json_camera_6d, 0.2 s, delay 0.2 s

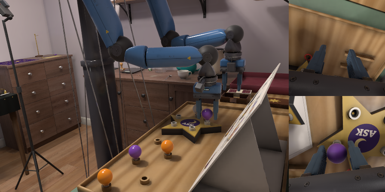R 237 73 905, 7 96 29, -94 -3 35, 49. L 378 -37 1041, 7 96 28, 88 8 -46, 48. Base. Camera 417, -7 -96 -29
{"right": {"position": [0.237, 0.073, 0.905], "rotation": [-0.342, 0.294, -0.893, -0.937, -0.033, 0.348], "gripper": 0.049}, "left": {"position": [0.378, -0.037, 1.041], "rotation": [0.464, -0.280, 0.840, 0.883, 0.077, -0.462], "gripper": 0.048}, "base": [0.000, 0.000, 0.000]}

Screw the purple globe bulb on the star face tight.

{"right": {"position": [0.237, 0.073, 0.905], "rotation": [0.575, 0.198, -0.794, -0.815, 0.221, -0.536], "gripper": 0.049}, "left": {"position": [0.378, -0.037, 1.041], "rotation": [0.464, -0.280, 0.840, 0.883, 0.077, -0.462], "gripper": 0.048}, "base": [0.000, 0.000, 0.000]}
